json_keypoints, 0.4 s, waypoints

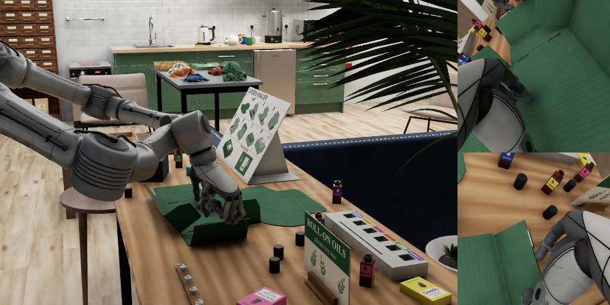R 637 -223 69, -18 16 -97, 71 -66 -24, 26, tips 15 20 122, 17 77 121, 6 47 80, -11 44 71. L 662 47 17, 2 -1 -100, -20 98 -1, 59, tips 10 2 133, 13 -100 135, 7 -47 75, -11 -44 67. Base. Camera 328 -1430 571, 26 93 -26, 96 -27 -1
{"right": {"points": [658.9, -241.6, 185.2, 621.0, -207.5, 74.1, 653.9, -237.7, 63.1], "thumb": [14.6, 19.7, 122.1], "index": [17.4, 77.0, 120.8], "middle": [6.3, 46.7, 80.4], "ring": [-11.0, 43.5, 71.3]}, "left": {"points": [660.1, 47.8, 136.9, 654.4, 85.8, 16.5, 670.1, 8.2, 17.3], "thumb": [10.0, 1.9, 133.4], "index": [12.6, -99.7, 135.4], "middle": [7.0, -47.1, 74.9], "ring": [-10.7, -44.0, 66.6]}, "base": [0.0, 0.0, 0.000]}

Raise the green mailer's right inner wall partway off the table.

{"right": {"points": [659.0, -242.2, 176.6, 619.8, -207.9, 66.3, 650.9, -236.0, 55.0], "thumb": [15.0, 20.7, 121.7], "index": [18.3, 72.4, 121.6], "middle": [6.8, 46.7, 80.5], "ring": [-11.0, 43.5, 70.6]}, "left": {"points": [657.8, 49.3, 116.0, 651.4, 80.8, -4.0, 663.5, 17.7, -4.0], "thumb": [11.1, -10.7, 134.6], "index": [16.6, -91.2, 136.6], "middle": [7.0, -47.0, 72.8], "ring": [-10.6, -44.8, 64.7]}, "base": [0.0, 0.2, 0.001]}
